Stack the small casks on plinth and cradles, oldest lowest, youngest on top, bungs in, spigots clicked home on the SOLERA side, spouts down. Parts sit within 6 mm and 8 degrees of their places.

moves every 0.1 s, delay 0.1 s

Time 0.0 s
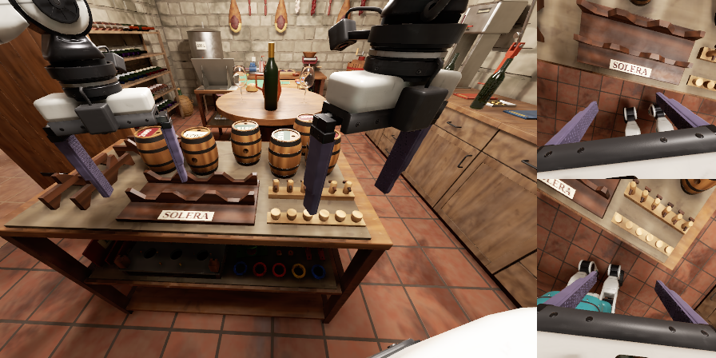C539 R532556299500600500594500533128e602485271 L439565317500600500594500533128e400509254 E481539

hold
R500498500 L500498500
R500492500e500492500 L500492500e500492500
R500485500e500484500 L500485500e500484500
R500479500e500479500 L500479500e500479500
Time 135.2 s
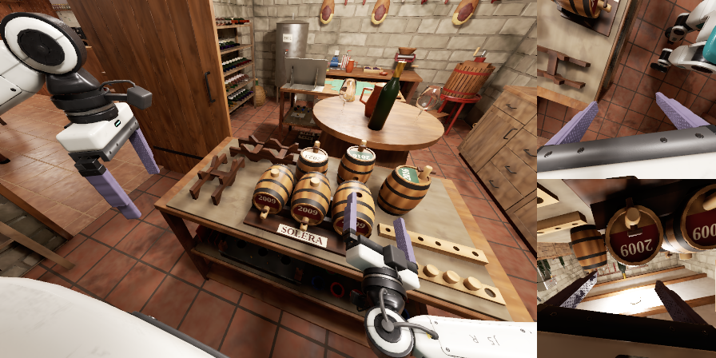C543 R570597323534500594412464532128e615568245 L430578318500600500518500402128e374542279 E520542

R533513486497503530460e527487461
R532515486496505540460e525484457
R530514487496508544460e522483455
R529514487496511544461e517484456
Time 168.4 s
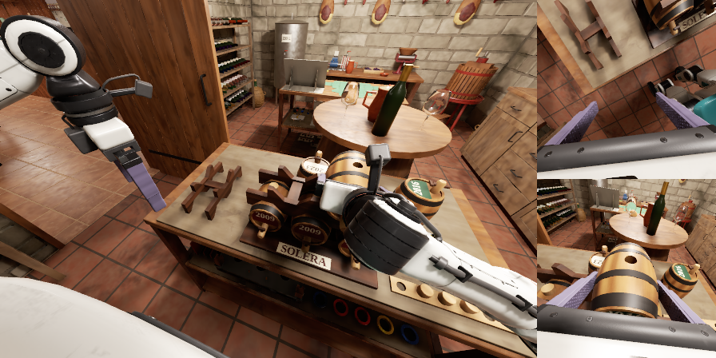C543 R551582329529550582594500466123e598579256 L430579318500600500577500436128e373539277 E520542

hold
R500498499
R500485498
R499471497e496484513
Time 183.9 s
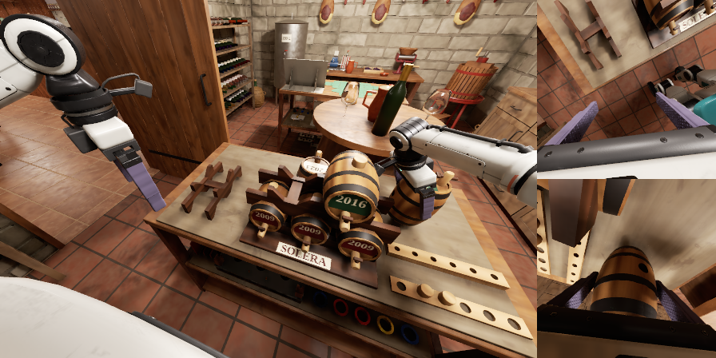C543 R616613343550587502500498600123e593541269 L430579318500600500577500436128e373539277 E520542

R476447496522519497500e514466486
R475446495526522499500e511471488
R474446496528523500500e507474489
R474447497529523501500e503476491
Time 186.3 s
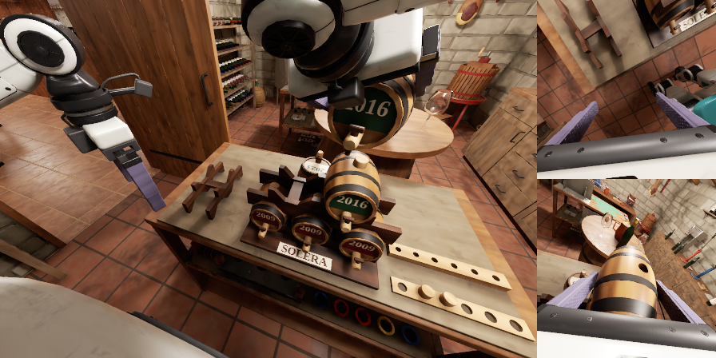C543 R546531331563546563578460452123e570487254 L430578318500600500577500436128e373539278 E520542

R498498500 L498500499 B502500550
B502500555
B502500550
R500499499 B502500537
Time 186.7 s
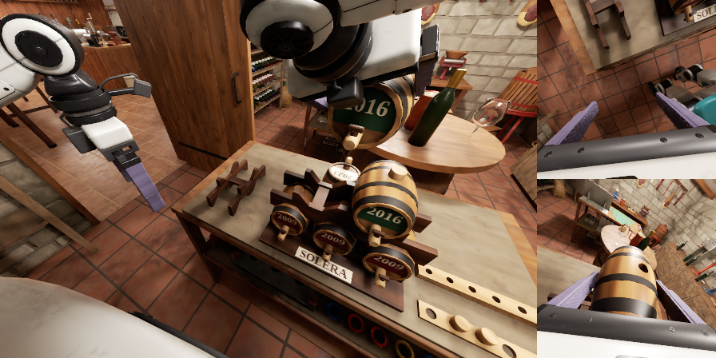C543 R546531331563546563578460452123e569487254 L430579318500600500577500436128e373539277 E520542

B501500518
L501500501
R502499499
L501500500
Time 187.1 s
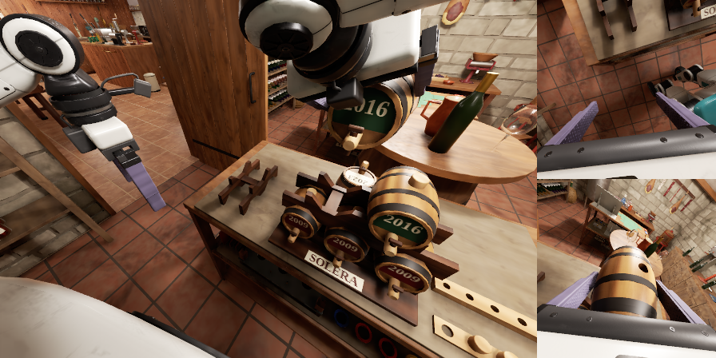C543 R546531331563546563578460452123e569487254 L430578318500600500577500436128e373539277 E520542

hold
hold
hold
hold
R499512499
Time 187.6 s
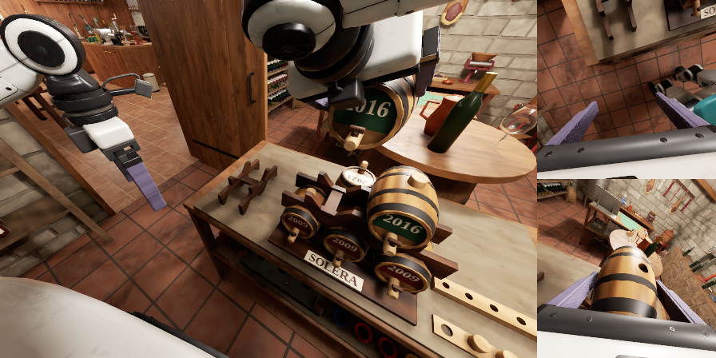C543 R546531331563546563578460452123e570487254 L430579318500600500577500436128e373539277 E520542

R499527500
R499541500
R499548500e497516515
R499552499e495518516
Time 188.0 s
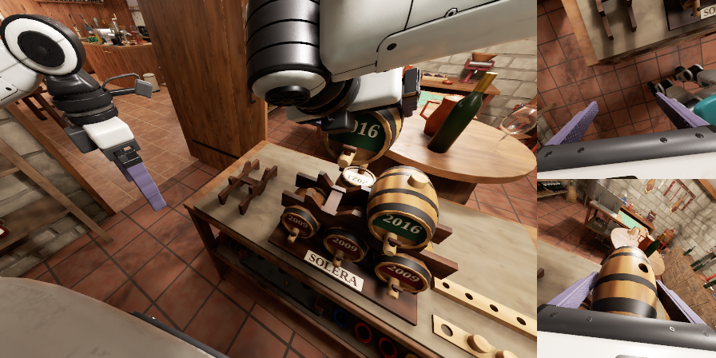C543 R546540331563546563578460451123e569491258 L430579318500600500577500436128e373539277 E520542

R499550499e494520517
R499542500e494518515
R499532499e495514511
R500517499e498508505
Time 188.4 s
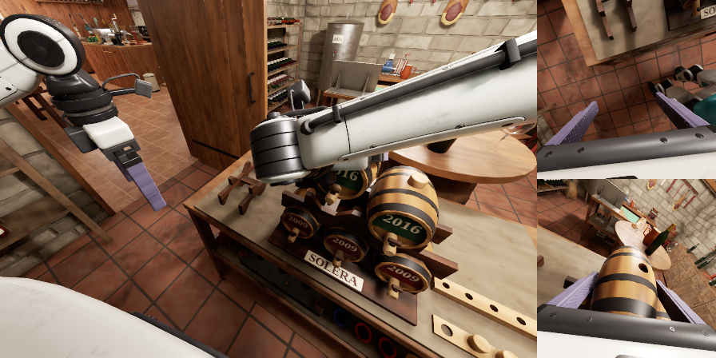C543 R546562331563546563578460452123e566499265 L430579318500600500577500436128e373539277 E520542

R499504499500499500500
hold
hold
hold
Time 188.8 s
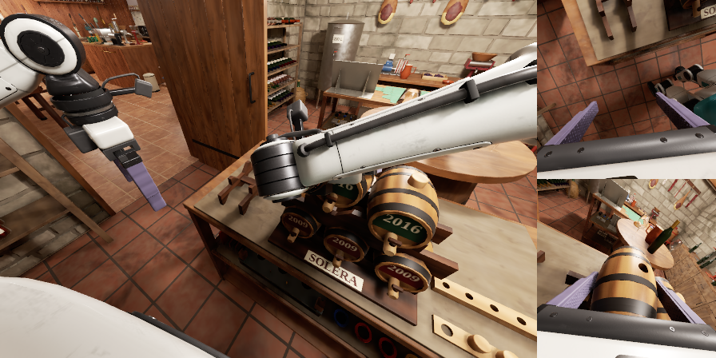C543 R546569331562546564578460452123e566501267 L430578318500600500577500436128e373539277 E520542

R500499500
R500504500
R500513500
R500519500500500499500
R499520499
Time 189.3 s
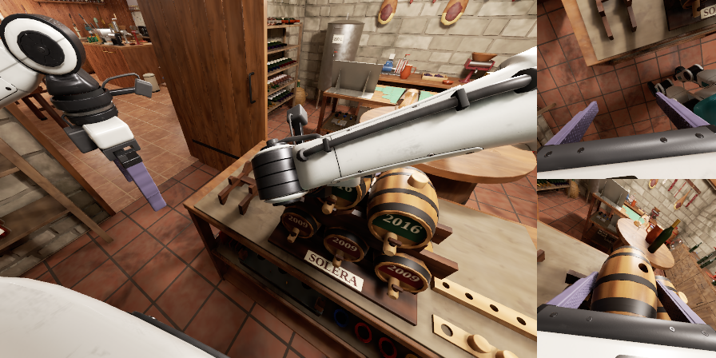C543 R546571331562546564578460452123e566503268 L430578318500600500577500436128e373539277 E520542

R499516499
R500512499
R500507500
hold
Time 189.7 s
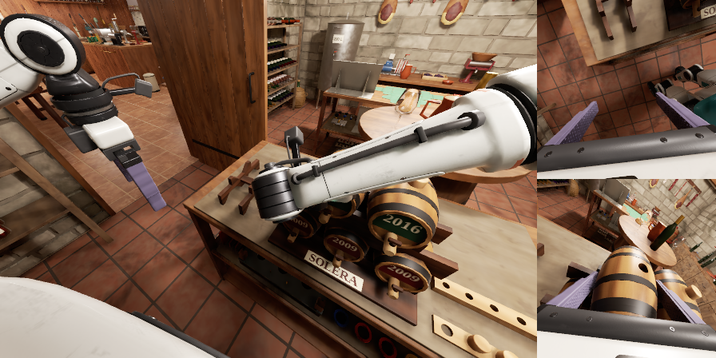C543 R546579331562546563578460452123e564508270 L430578318500600500577500436128e373539277 E520542

hold
R500501499500500500510
hold
hold
hold
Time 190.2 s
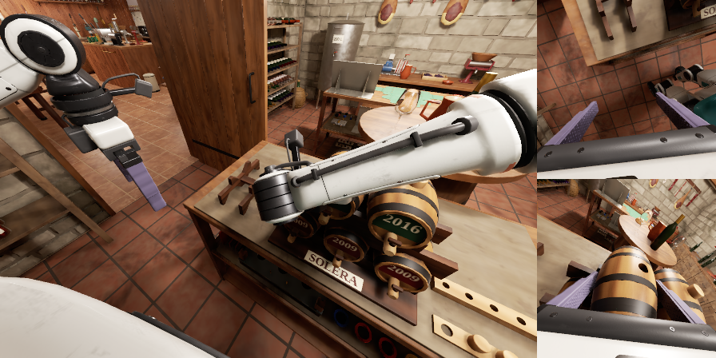C543 R546580331562545563578460452128e564508271 L430579318500600500577500436128e373539277 E520542

R499498501
R494487502e496491496
R488473503e493485493
R484464504e492484492
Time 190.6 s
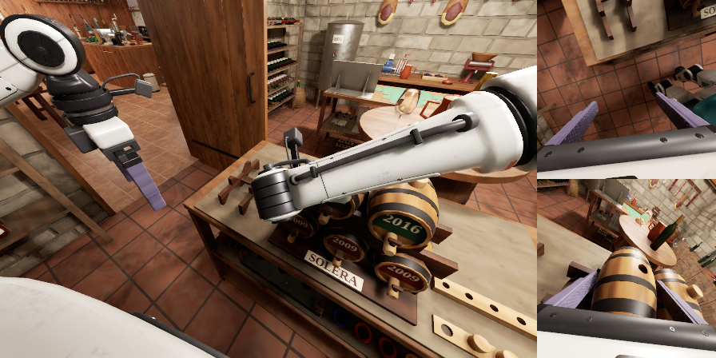C543 R546579332563546563578460452128e563507270 L430578318500600500577500436128e373539277 E520542

R482460504e492484492
R484463504e492486492
R487470504e492490494
R492483502e495494496
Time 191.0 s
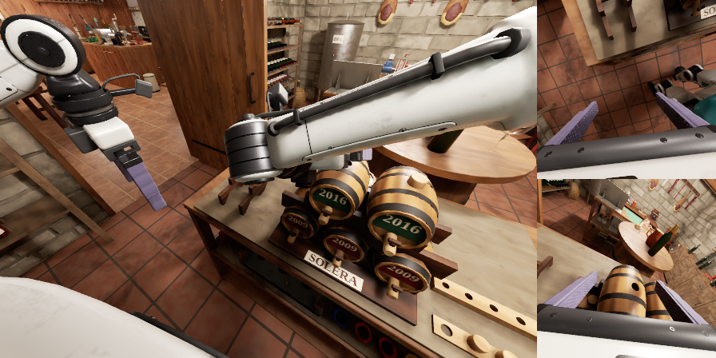C543 R538562333562546563578460452128e560500267 L430579318500600500577500436128e373539277 E520542

hold
hold
hold
hold
R500500501500500500460
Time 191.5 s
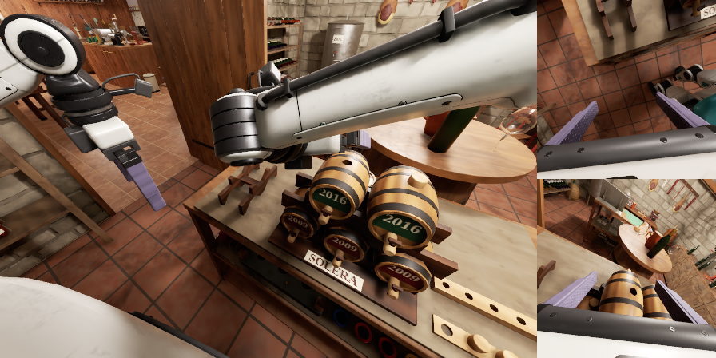C543 R536557334562546563578460452128e559498266 L430578318500600500577500436128e373539277 E520542

R500500501500500500460
R500500500500500500460
R500500500500500500460
R500500500500500500460
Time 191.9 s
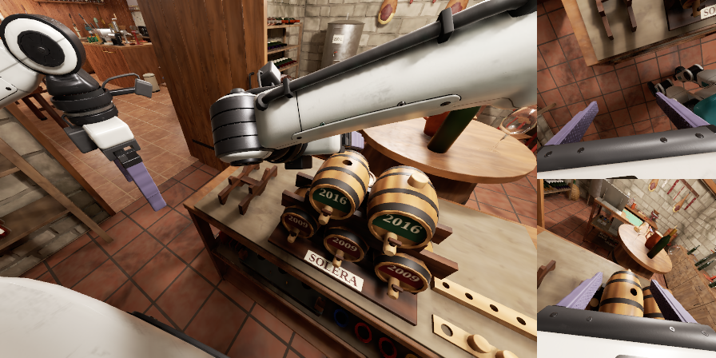C543 R536557334562546563578460452094e559499266 L430578318500600500577500436128e373539277 E520542

R500500500500500500460
R500500500500500500472
hold
hold
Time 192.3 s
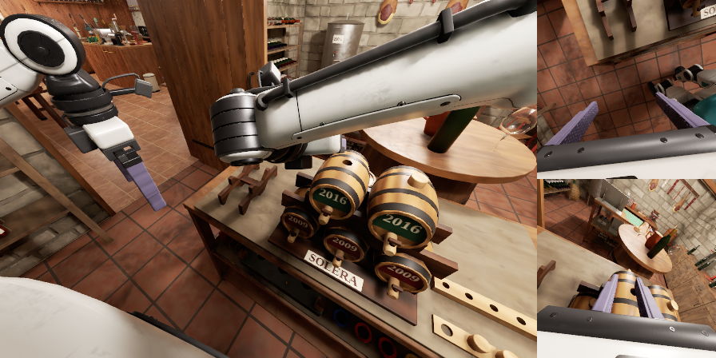C543 R536557334562546563578460452038e559499266 L430578318500600500577500436128e373539277 E520542

hold
B501500496
B505500483
B511500466
R503501501 L502500502 B516499451
B520499441
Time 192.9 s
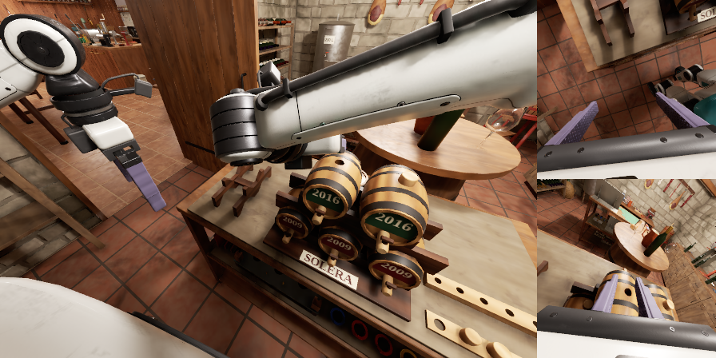C542 R536557334563545564578460452038e560499266 L430578318500600500577500436128e375539281 E520542

L502500501 B521499435
B521499436
R500500499 B519499442
B515499453
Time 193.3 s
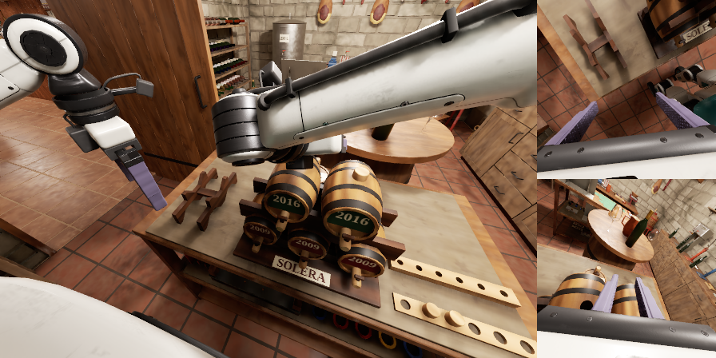C543 R536557334562546564578460452038e559498266 L431579319500600500577500436128e374539278 E520542

L499500499 B510499467
R498499499 B505500485
L498500498
hold
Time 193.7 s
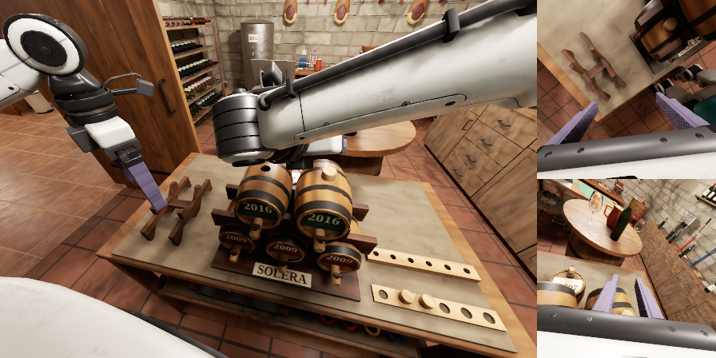C543 R536557334562546564578460452038e559498265 L430578318500600500577500436128e373539278 E520542

R499500500
hold
hold
hold
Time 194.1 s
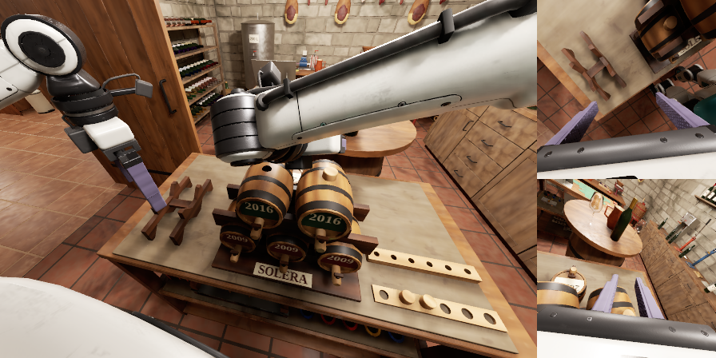C543 R536557334562546563578460452038e559499266 L430579318500600500577500436128e373539278 E520542

hold
hold
R514498489499500501500
R529496478498499502500
R541495469495499506500
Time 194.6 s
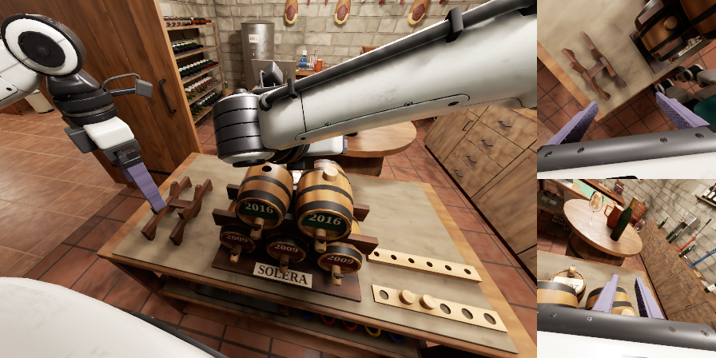C543 R538557332562546563578460452038e562498265 L430579318500600500577500436128e374539277 E520542

R547496463492499509500e565488469
R550501459490498511500e571493460
R549507459489498512500e572504455
R546521462489498512500e567517457
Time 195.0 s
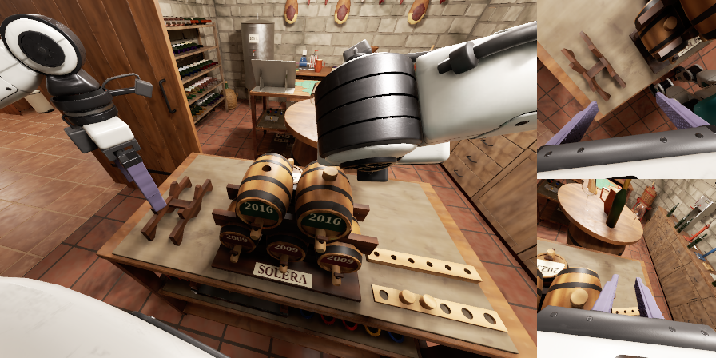C543 R557556317554559560584465459038e589493252 L430579318500600500577500436128e373539277 E520542

R541536465489498512500e559528460
R534548470488498512500e550534465
R528555474488497512500e542538467
R524557476489497512500e536540467
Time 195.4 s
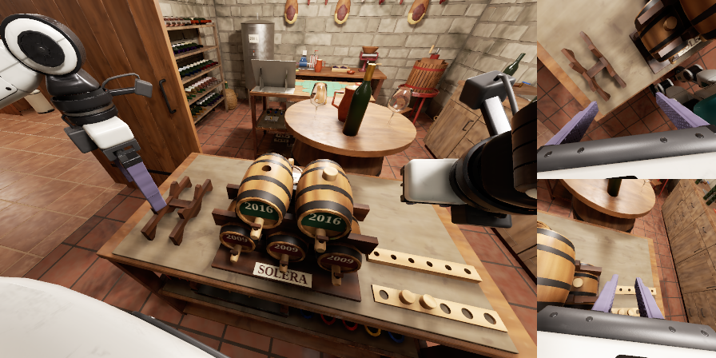C543 R575570302539577551591475468038e615504235 L430578318500600500577500436128e373539277 E520542

R524558476489498512500e530539464
R524557476489498512500
R524556476489497512500
R524556476490497512500
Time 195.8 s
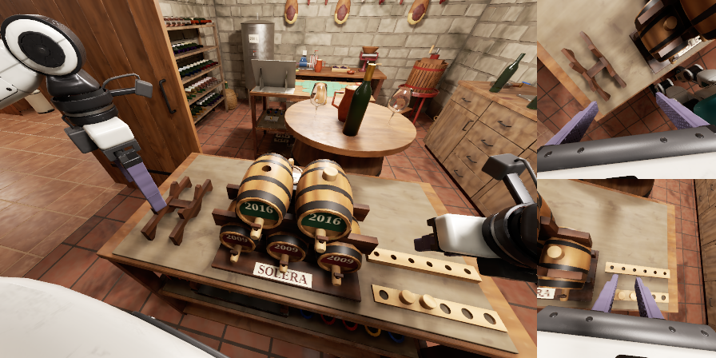C543 R585592293524589539596486474038e629522219 L430579318500600500577500436128e373539277 E520542

R524555477491498510500
R521547480494499506500
R517536485497499503500
R510519492
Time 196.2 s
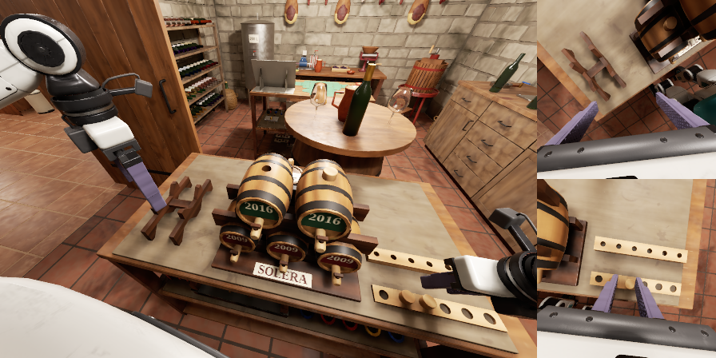C543 R596619282506596526598499479038e633535204 L430578318500600500577500436128e373539277 E520542

hold
R500500500
hold
R500501500e500497501
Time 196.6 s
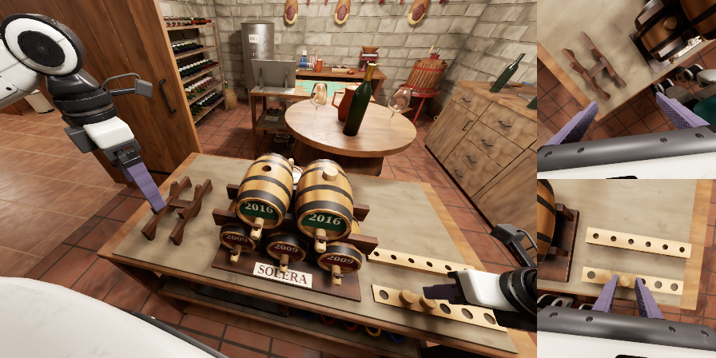C543 R599624280505597525598500480038e633537201 L430579318500600500577500436128e373539277 E520542

R500508500
R500515500
R500518500e501508504
R500518500e500509505
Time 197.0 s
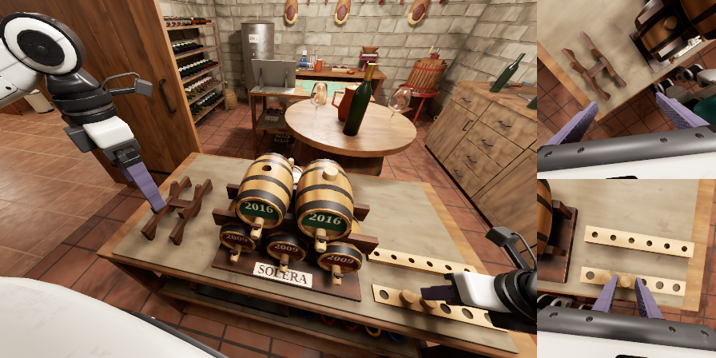C543 R599627280506597525598500480038e633537203 L430578318500600500577500436128e373539278 E520542

R500515500
R500511500
hold
R500502500
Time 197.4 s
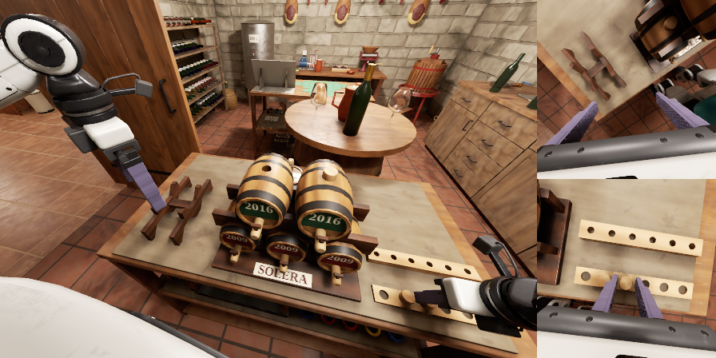C543 R599634280506597525598500480038e633540205 L430579318500600500577500436128e373539277 E520542

hold
hold
R500500500500500500462
hold
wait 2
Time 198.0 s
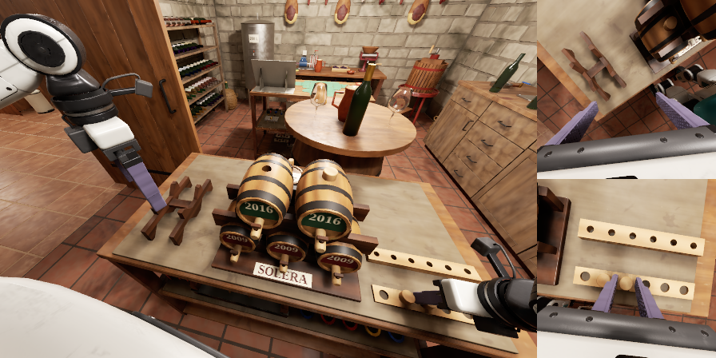C543 R599634280506597525598500480032e633540205 L430579318500600500577500436128e373539278 E520542

R500498500
R500492500
R499484500
R495473500
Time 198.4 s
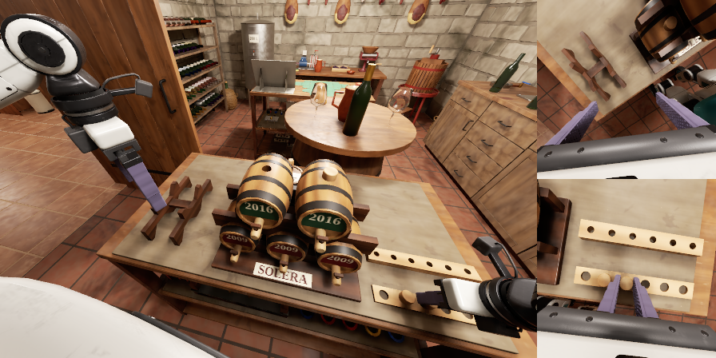C543 R599633280506597525598500480027e633540204 L430579318500600500577500436128e373539277 E520542

R488463501
R477457501
R467454501
R462453501e495476526
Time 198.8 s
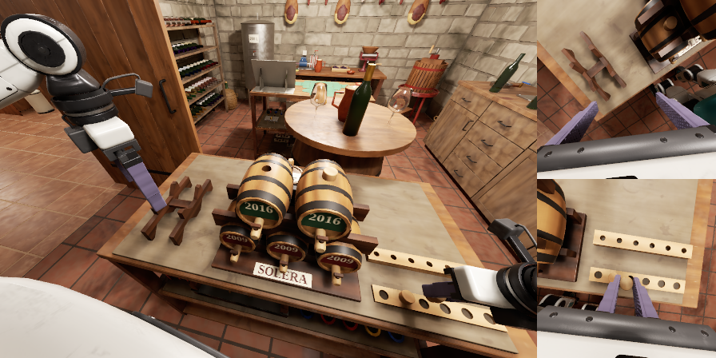C543 R595620280506596526598500479027e633537204 L430579318500600500577500436128e373539278 E520542

R461453501e493472529
R461453501e490469529
R461453501
R461453501
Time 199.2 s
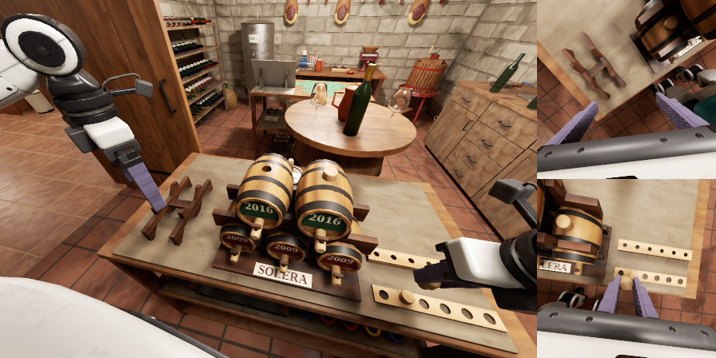C543 R577597280506596526598499479027e630525215 L430579318500600500577500436128e373539278 E520542

R461453502
R461453502e476464525
R461453503e473463522
R459456507e469466524
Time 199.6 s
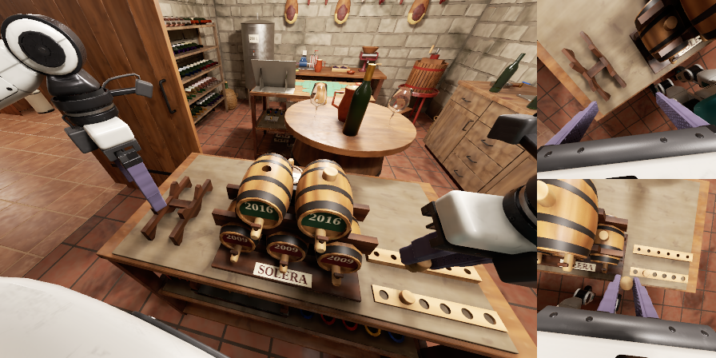C543 R562579281506596526598499479027e622510227 L430579318500600500577500436128e373539278 E520542

R456462514e464469527
R455471524
R454480533
R455489539
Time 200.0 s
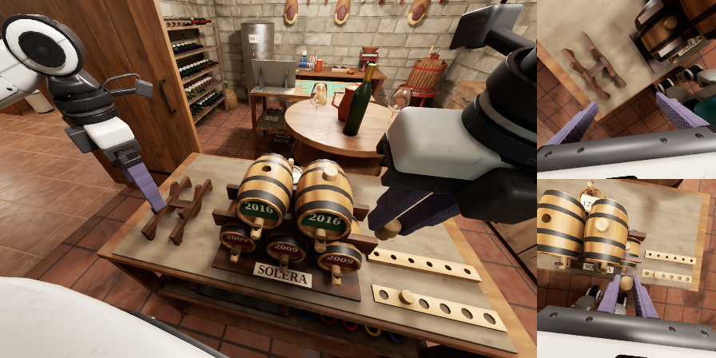C543 R541559287506597525598499479027e606496240 L430579318500600500577500436128e373539278 E520542

R456495542
R457497544e453498530
R458498545e451500526
R458498545
